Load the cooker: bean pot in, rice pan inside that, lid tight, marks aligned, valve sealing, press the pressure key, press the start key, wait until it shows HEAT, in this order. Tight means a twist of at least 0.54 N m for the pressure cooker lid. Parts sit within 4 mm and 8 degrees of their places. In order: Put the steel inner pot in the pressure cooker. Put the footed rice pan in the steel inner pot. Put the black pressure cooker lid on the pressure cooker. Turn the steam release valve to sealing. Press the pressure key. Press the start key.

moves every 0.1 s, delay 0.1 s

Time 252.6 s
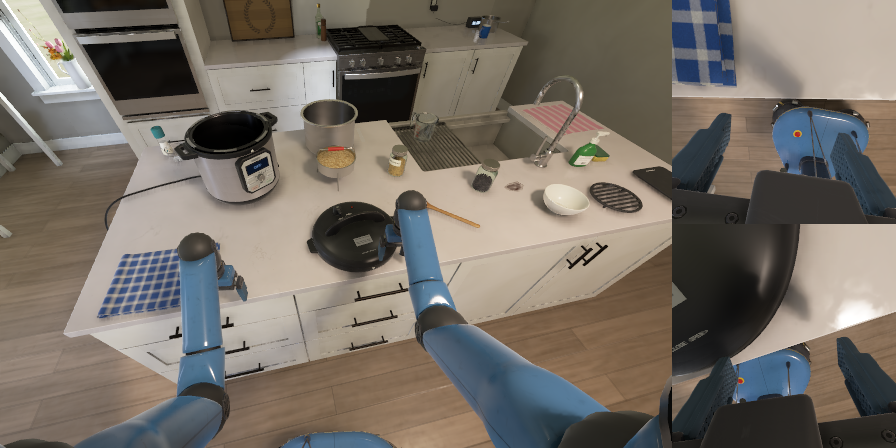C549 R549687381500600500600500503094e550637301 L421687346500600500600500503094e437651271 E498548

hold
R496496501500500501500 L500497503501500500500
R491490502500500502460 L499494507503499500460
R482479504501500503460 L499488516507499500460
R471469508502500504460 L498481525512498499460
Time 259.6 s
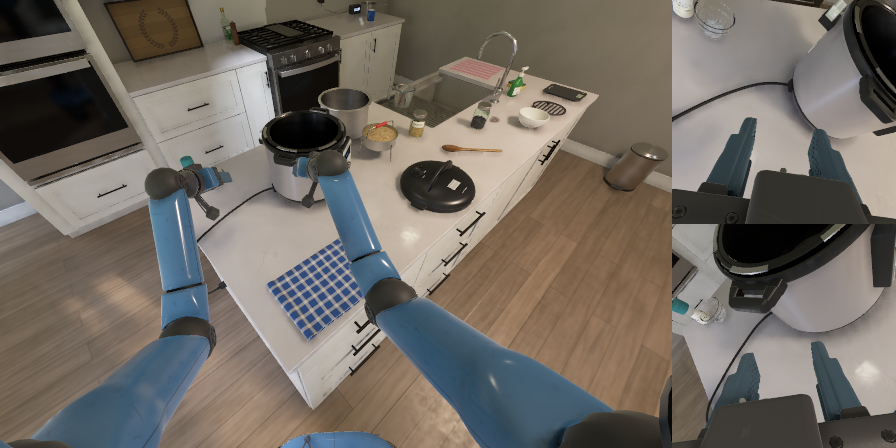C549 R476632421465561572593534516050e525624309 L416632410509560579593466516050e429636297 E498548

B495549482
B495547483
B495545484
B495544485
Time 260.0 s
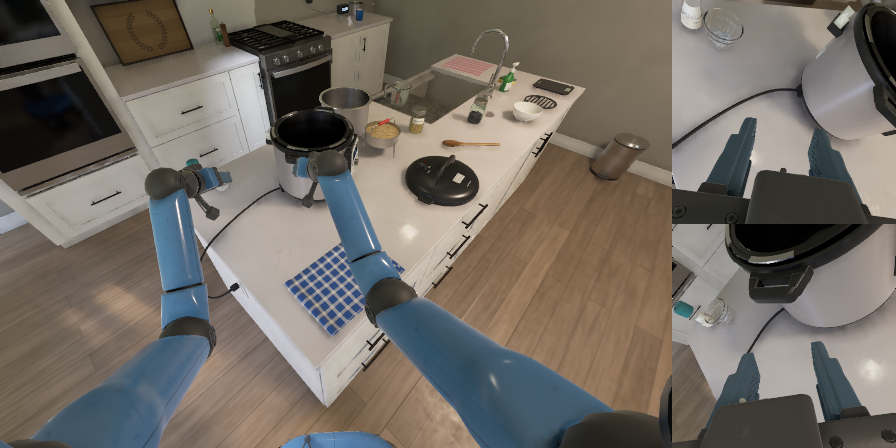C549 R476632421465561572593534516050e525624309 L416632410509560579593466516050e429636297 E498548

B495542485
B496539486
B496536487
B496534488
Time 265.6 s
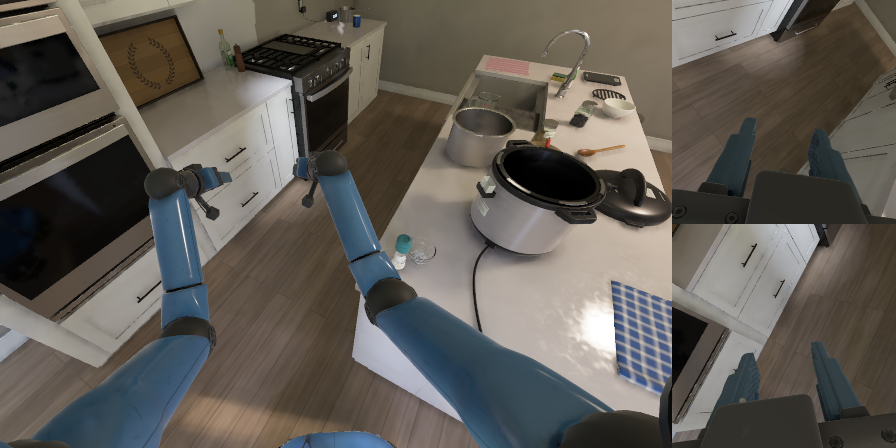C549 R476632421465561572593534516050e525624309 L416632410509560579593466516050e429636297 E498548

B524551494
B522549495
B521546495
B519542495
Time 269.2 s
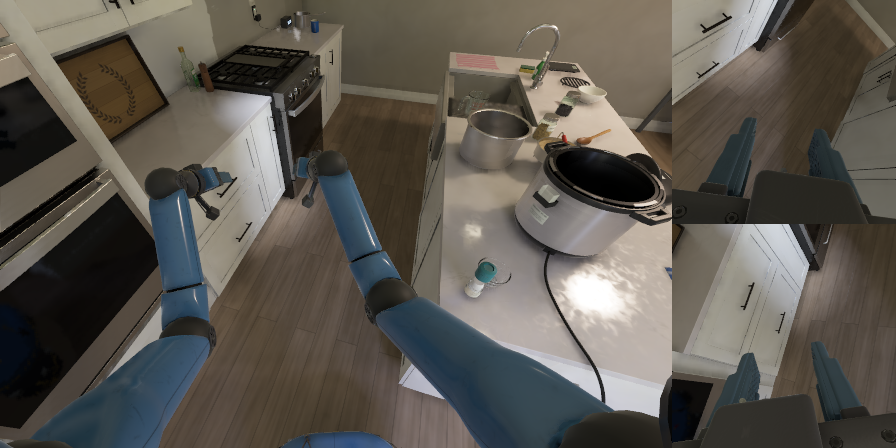C549 R476632421465560572593534516050e525624310 L416632410509560579593466516050e429636297 E498548

B525523474
B526524473
B527524472
B527525471
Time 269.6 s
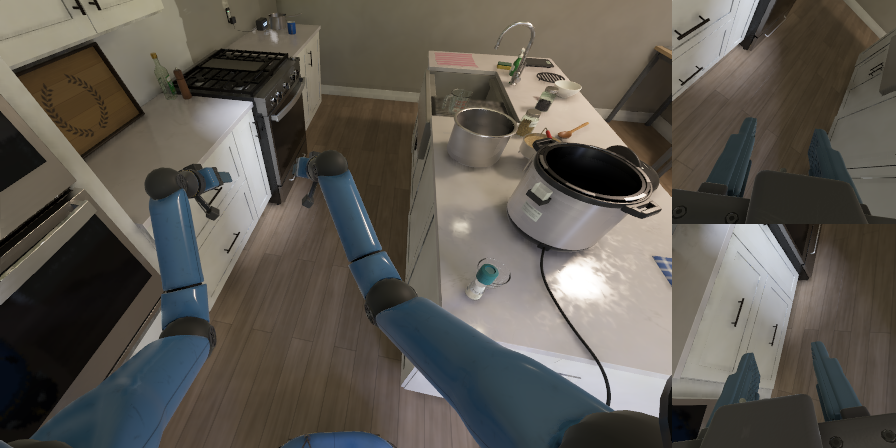C549 R476632421465561572593534516050e525624309 L416632410509560579593466516050e429636297 E498548

B528526471
B529526470
B530527469
B530528468
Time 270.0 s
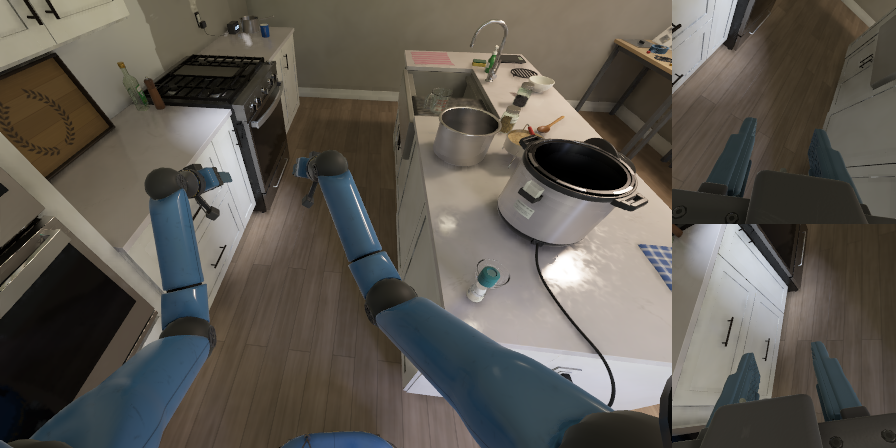C549 R476632421465561572593534516050e525624309 L416632410509560579593466516050e429636297 E498548

B531528468
B532528467
B532529466
B532530466
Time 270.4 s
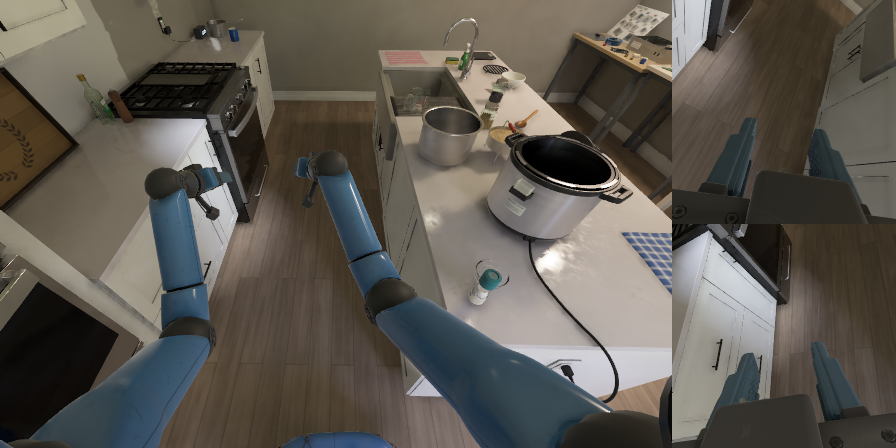C549 R476632421465561572593534516050e525624309 L416632410509560579593466516050e429636297 E498548

B533530466
B534530465
B534531464
B534531465
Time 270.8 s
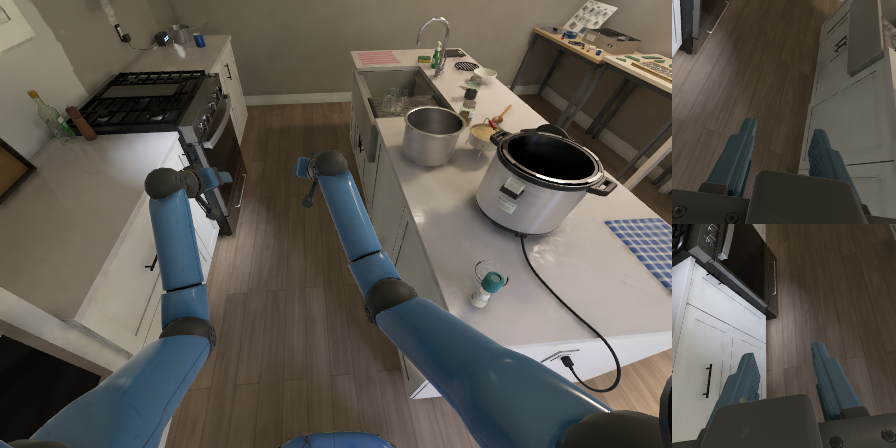C549 R476632421465561572593534516050e525624310 L416632411509560579593466516050e429636297 E498548

B535531464
B535531464
B535531464
B534531464
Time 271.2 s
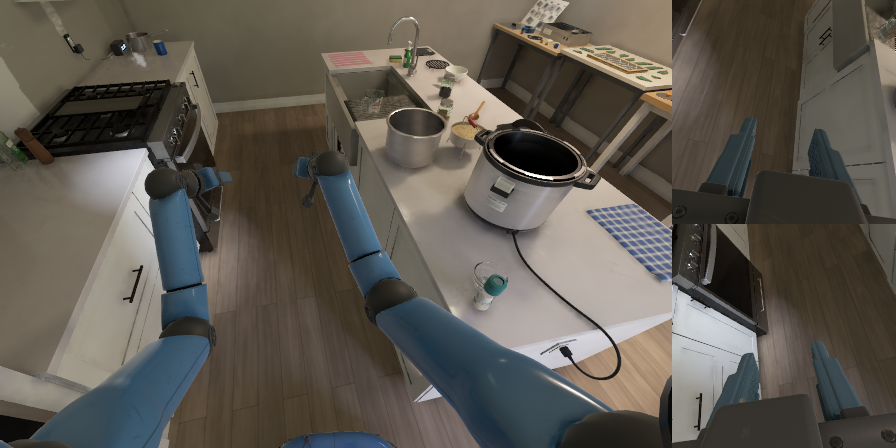C549 R476632421465561572593534516050e525624309 L416632410509560579593466516050e429636297 E498548

B535532463
B535532463
B535531464
B535531464
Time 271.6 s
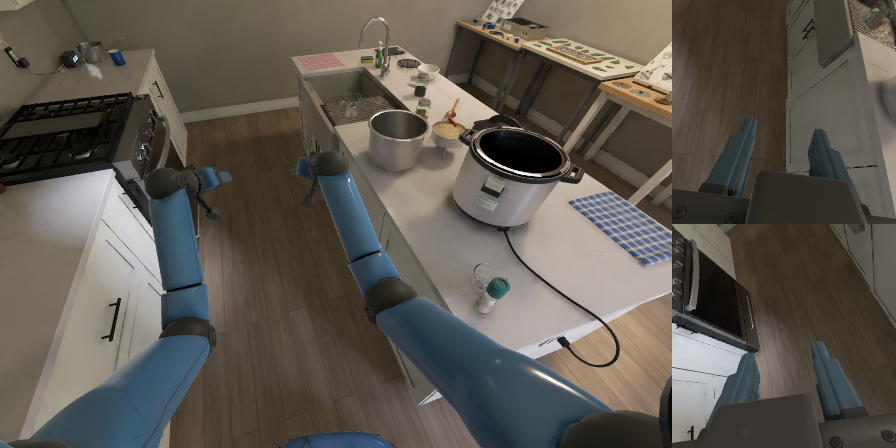C549 R476632421465561572593534516050e525624310 L416632410509560579593466516050e429636297 E498548

B535532464
B534531464
B534531465
B534531465
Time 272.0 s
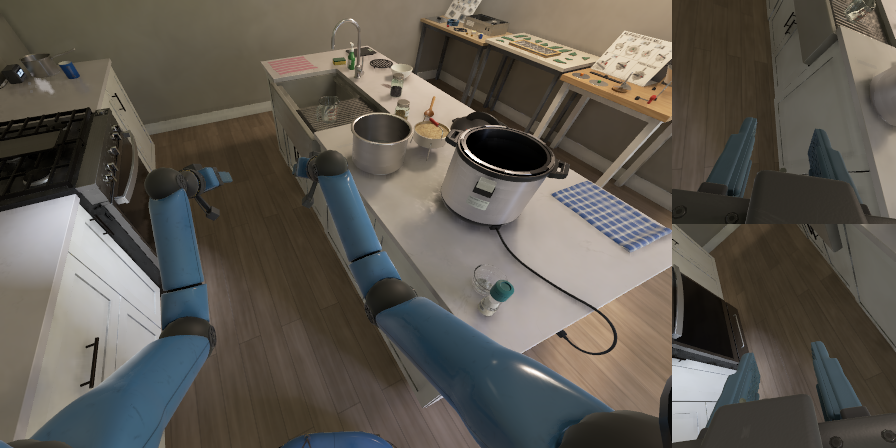C549 R476632421465561572593534516050e525624309 L416632410509560579593466516050e429636297 E498548

B534530465
B533529465
B533530466
B532530466
